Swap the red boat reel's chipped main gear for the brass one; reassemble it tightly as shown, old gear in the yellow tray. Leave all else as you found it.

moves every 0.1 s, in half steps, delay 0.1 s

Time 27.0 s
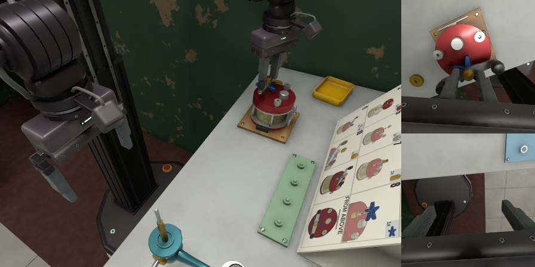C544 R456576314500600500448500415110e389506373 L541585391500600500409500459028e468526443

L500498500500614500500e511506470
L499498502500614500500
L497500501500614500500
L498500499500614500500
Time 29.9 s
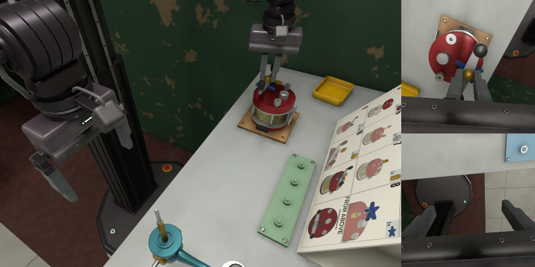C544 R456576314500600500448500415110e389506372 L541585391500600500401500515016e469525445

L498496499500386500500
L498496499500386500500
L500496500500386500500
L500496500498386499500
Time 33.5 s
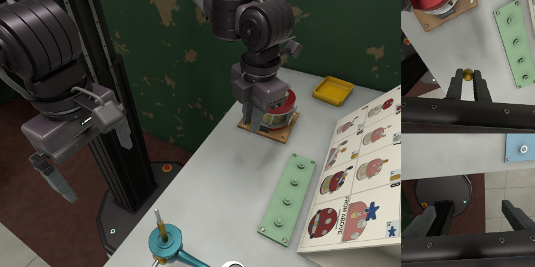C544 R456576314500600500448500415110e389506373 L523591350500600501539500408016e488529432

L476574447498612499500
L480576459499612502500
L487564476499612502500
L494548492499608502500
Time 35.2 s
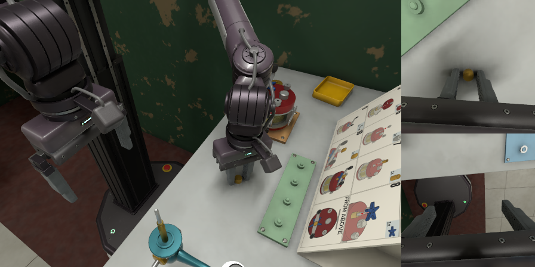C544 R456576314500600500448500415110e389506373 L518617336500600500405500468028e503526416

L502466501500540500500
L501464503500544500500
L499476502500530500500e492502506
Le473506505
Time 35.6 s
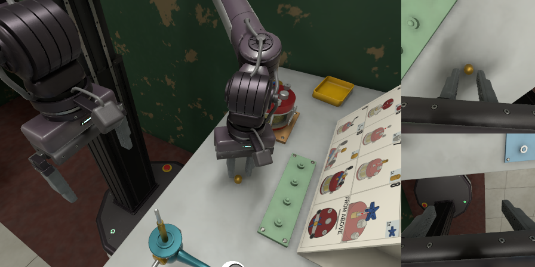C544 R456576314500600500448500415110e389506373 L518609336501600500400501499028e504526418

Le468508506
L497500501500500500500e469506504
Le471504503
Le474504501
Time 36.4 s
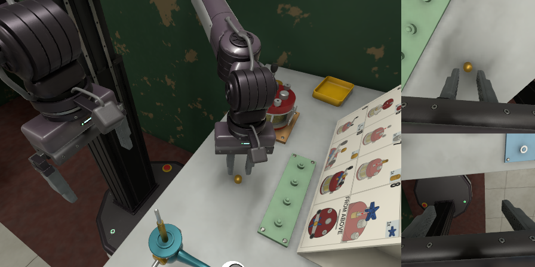C544 R456576314500600500448500415110e389506373 L518608336499600500400499504028e493528420

L518424546501554498500
L524426564500548500500
L530434576500540500500
L534444584502526501500
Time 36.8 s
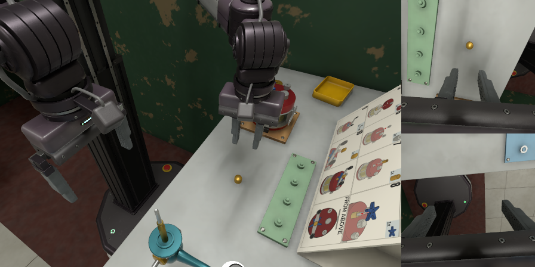C544 R456576314500600500448500415110e389506373 L521592345500600499409501541032e490529429

L534452589502512501500
L536460591e448494533
L537466594
L539474594
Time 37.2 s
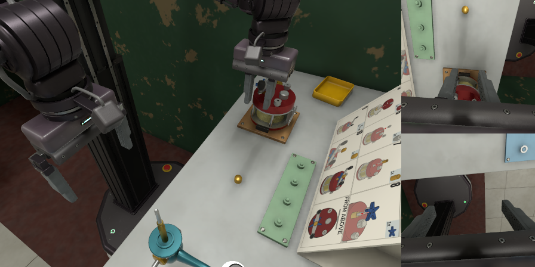C544 R456576314500600500448500415110e389506373 L529581364500600499415500552032e479528437

L538482596
L534494589
L529512574
L519528549
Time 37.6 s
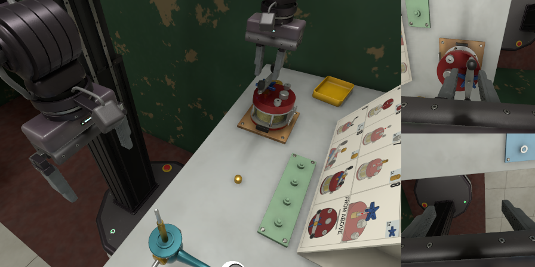C544 R456576314500600500448500415110e389506373 L538577385500600500415500552032e468526439

L508540524
L502540507
L500530500
L498518499500500500468
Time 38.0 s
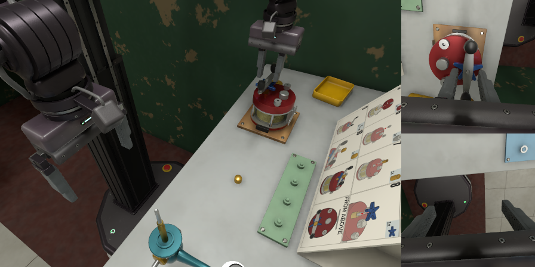C544 R456576314500600500448500415110e389506373 L541585391500600500415500552032e469526442

hold
hold
hold
hold
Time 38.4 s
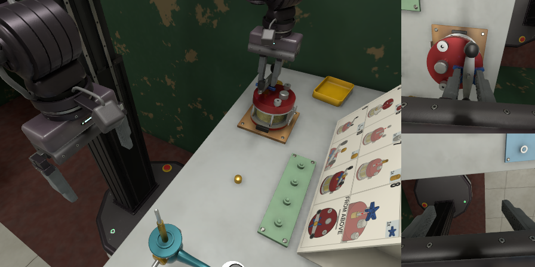C544 R456576314500600500448500415110e389506373 L541587391500600500415500552018e470526443

hold
hold
hold
L499492502
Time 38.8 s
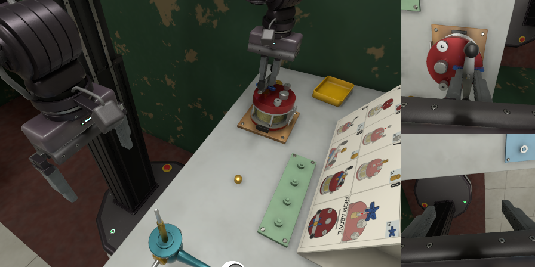C544 R456576314500600500448500415110e389506373 L541587391500600500415500552017e470526443

L499482502
L498476499
L496474499
L483478488
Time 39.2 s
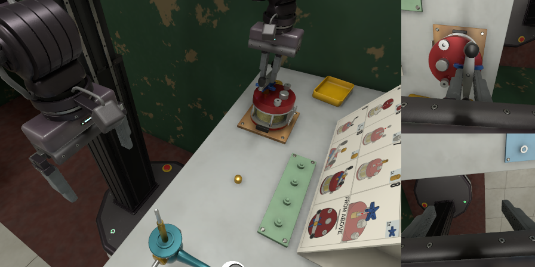C544 R456576314500600500448500415110e389506373 L541584391500600500415500552017e468526441

L469486474
L451502457
L438516446
L431528442
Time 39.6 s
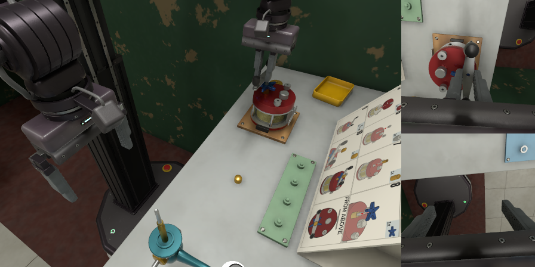C544 R456576314500600500448500415110e389506373 L534581385500600500415500552017e468526444

L433536443
L435542443
L438550446
L443558452
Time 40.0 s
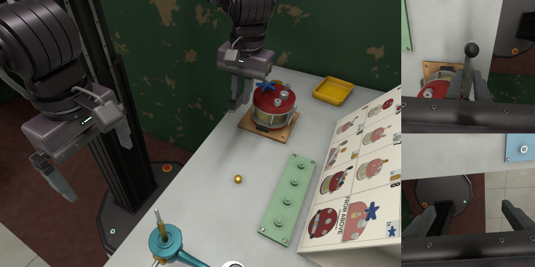C544 R456576314500600500448500415110e389506373 L519589372500600501415500552017e477526450

L449566459
L461572467498500499500
L473572475
L484560484
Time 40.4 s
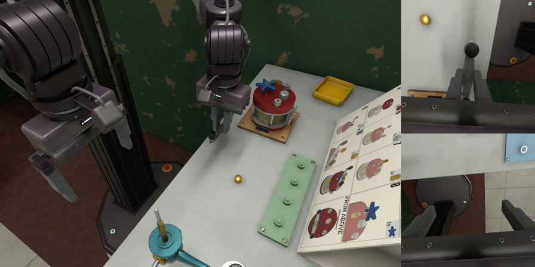C544 R456576314500600500448500415110e389506373 L508606363500600501415500552017e490528446

L492544493
L496530499
L497522501
L500514500
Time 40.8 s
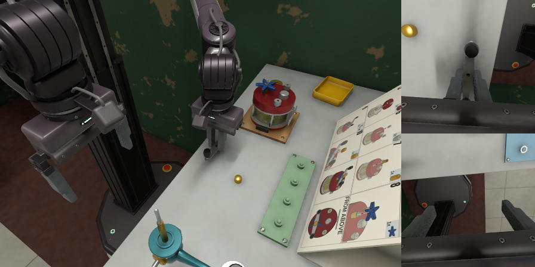C544 R456576314500600500448500415110e389506373 L506615361500600500415500552017e492528444

L500506500500500500515
L499502502
hold
hold
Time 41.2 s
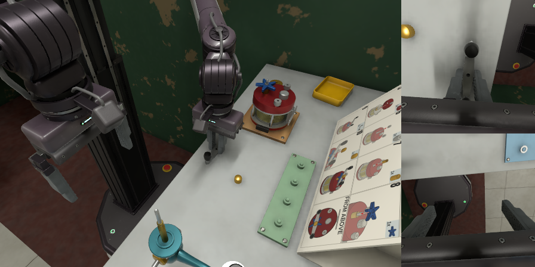C544 R456576314500600500448500415110e389506373 L506617361500600500415500552017e492528443

hold
hold
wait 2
L497488501
L497478501
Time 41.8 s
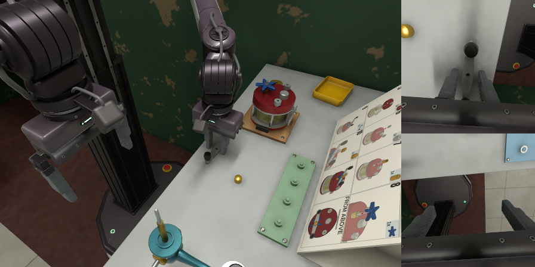C544 R456576314500600500448500415110e389506373 L506616361500600500415500552032e492528443

L499484502e483500505
Le475500500
Le473500497
L498496499500502500531e477500498
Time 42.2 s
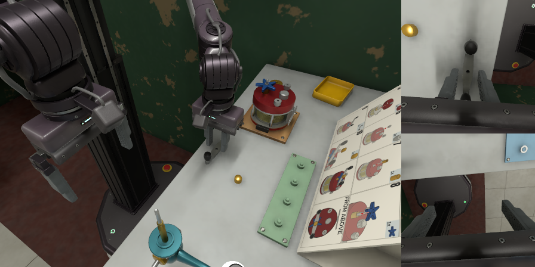C544 R456576314500600500448500415110e389506373 L506614361500600500415500552032e489528444

L502476505500522500500e492498510
L509450510498546499500e503496522
L526432524498568499500e502494530
L542424538500586500500e488494528
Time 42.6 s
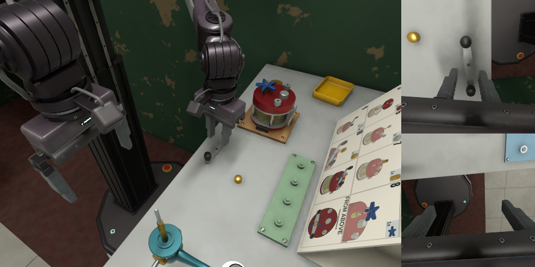C544 R456576314500600500448500415110e389506373 L509605363500600499436500577049e487527448

L555424547501592498500e471496515
L562432554501594498500e456498497
L567438556502594501500e444500472
L569442556502592501500e440500443
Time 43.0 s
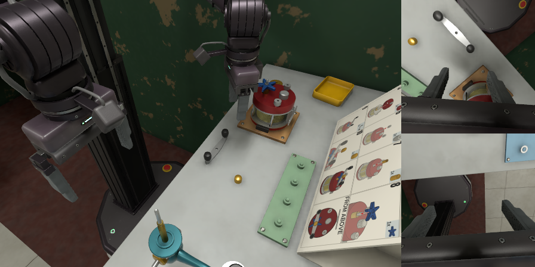C544 R456576314500600500448500415110e389506373 L521591373500600499494501600063e481527450

L565452557500586500500e449502427
L563460556501580498500e462500421
L557476550503572499500e484500431
L547500542502564501500e510502459
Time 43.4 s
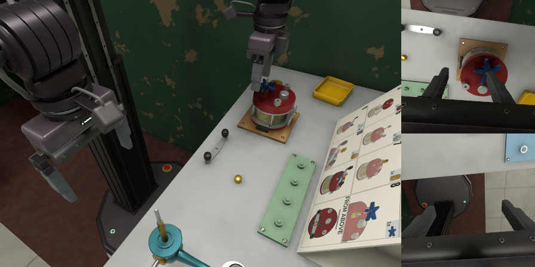C544 R456576314500600500448500415110e389506372 L536581385500600499555500584063e469527435

L534520531502548501500e527506497
L516534514500522500500e535508534
L502538505e535506551
L499528502e529504544
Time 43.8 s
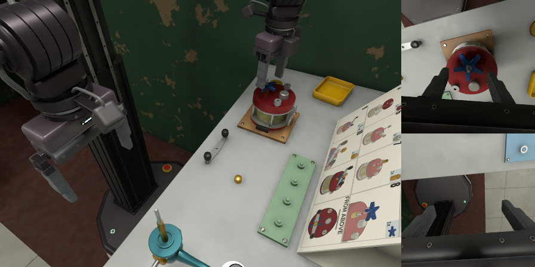C544 R456576314500600500448500415110e389506373 L542587390500600500576500565063e476528436

L497516501500500500460e518502528
L498506499500500500460e509500512
L498502499500498500460e503502503
hold
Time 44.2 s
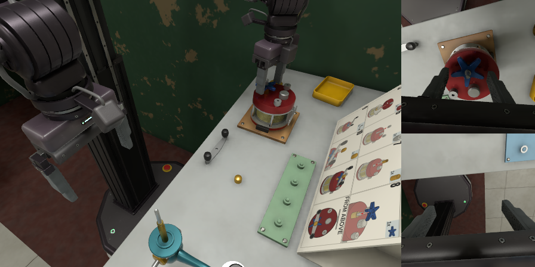C544 R456576314500600500448500415110e389506372 L542590390500600500576500565059e478528440

L497498501500500500460
L497498501500500500490
L497498501500500500490
L497498501500500500490
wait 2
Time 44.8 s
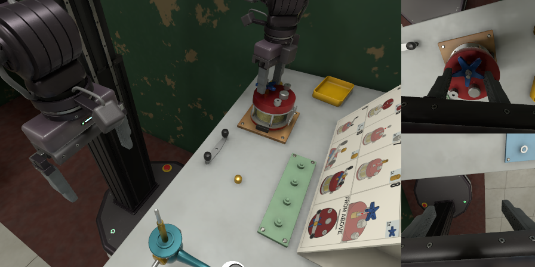C544 R456576314500600500448500415110e389506373 L542590390500600500576500565053e478528440

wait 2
L501498504500452500500
L502498507500404500500
L502498507500388500500
L499498508500386500500
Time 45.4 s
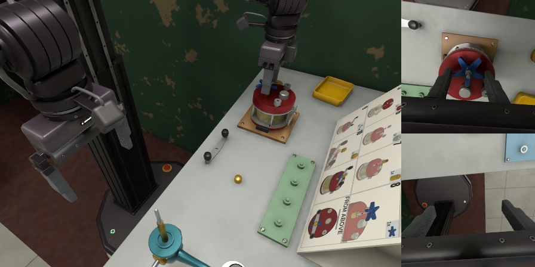C544 R456576314500600500448500415110e389506373 L542590391500600500529500596053e475527441

L497498508500386500500
L497498508500388500500
L495498507500388500500
L494498506500388500500
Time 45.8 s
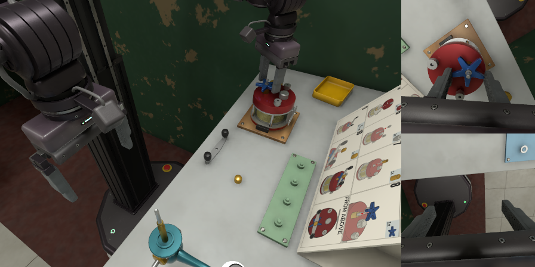C544 R456576314500600500448500415110e389506373 L542590392500600500454500589053e472526443

L494498504500390500500
L492498504500390500500
L493498502500388500500
L492498499500388500500
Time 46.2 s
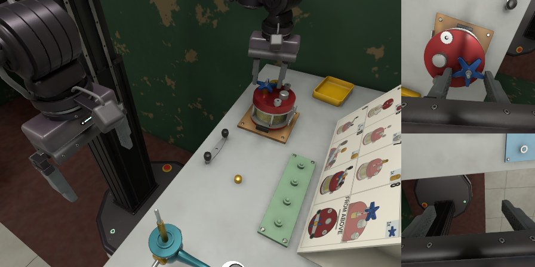C544 R456576314500600500448500415110e389506373 L541590393500600500403500523053e469525446

L492498499500390500500
L492498497500390500500
L495498496500390500500
L495498496500390500500
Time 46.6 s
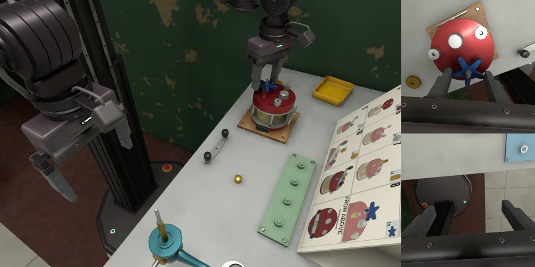C544 R456576314500600500448500415110e389506373 L539590393500600500419500441053e469525448

L498498495498388499500
L498498495498388499500
L500498494500390500500
L500498494500390500500
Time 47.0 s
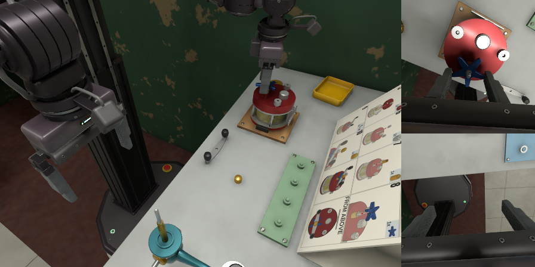C544 R456576314500600500448500415110e389506373 L539590391500600500492500400053e471526447

L502498494498388499500e524508479
L504498495498388499500
L505498498500390500500
L505498498500390500500e515504482
